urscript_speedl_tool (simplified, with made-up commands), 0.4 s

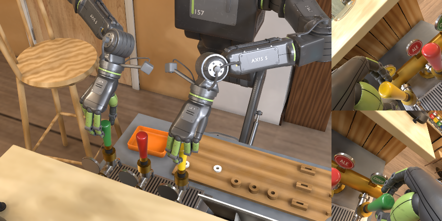R -174 736 801, 0 100 0, -55 0 -84, 34, tips 15 23 124, 24 72 125, 6 72 125, -10 40 66, -21 39 59. L 26 739 711, 0 100 1, 55 -1 84, 34, tips 15 -22 124, 24 -71 125, 6 -71 125, -10 -40 66, -21 -39 59. Base. Camera 985, -1 65 76, 100 2 0

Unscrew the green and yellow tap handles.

right: speedl(in_tool([0.001, 0.001, 0.000, -0.01, 0.01, 1.53]), a=5)
right: rq_move(166)
right: set_thumb([0.000, 0.000, 0.000])
right: set_index([0.000, 0.000, 0.000])
right: set_middle([0.000, 0.000, 0.000])
right: set_ring([0.000, 0.000, 0.000])
right: set_little([0.000, 0.000, 0.000])
left: speedl(in_tool([-0.002, 0.000, -0.001, -0.01, 0.00, 1.51]), a=5)
left: rq_move(163)
left: set_thumb([0.000, 0.000, 0.000])
left: set_index([0.000, 0.000, 0.000])
left: set_middle([0.000, 0.000, 0.000])
left: set_ring([0.000, 0.000, 0.000])
left: set_little([0.000, 0.000, 0.000])
set_base([0.000, 0.000, 0.000])
